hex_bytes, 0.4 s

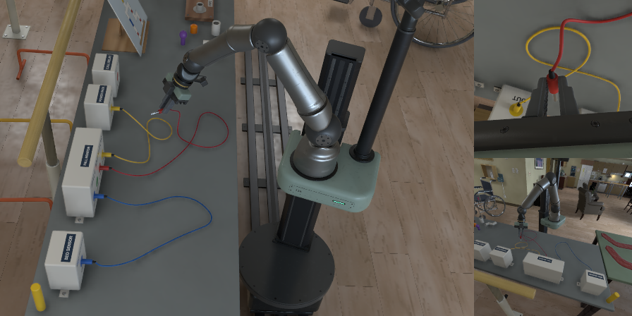R -118 1424 1573, -43 90 -9, 48 14 -86, 13. Base. Camera 1523, 7 72 69, 100 -10 0

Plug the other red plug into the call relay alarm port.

88C35B8AB9498799F7FFF800800800
